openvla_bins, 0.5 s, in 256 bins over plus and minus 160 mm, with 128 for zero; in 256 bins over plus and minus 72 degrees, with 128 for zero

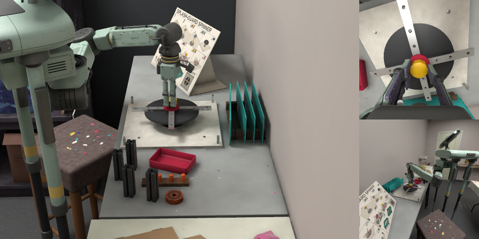R -30 -75 1865, 2 88 47, 24 -46 85, 38. Base. Camera 908, -2 -88 -47

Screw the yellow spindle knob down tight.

128 127 128 128 128 129 102 128 128 128
